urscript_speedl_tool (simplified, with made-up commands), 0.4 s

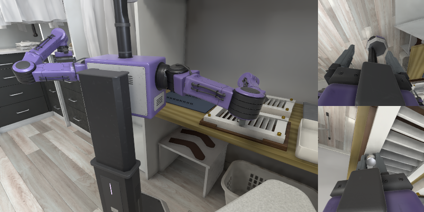R 422 452 816, 0 100 0, 16 0 99, 29. L -597 239 1136, 0 100 0, 90 0 43, 94. Base. Camera 528, -1 40 92, 100 2 0

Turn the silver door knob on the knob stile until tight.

right: speedl(in_tool([0.000, -0.002, 0.000, -0.02, -0.01, 1.97]), a=5)
right: rq_move(254)
left: speedl(in_tool([0.000, 0.000, 0.000, 0.00, 0.00, 0.00]), a=5)
left: rq_move(0)
set_base([0.000, 0.000, 0.000])
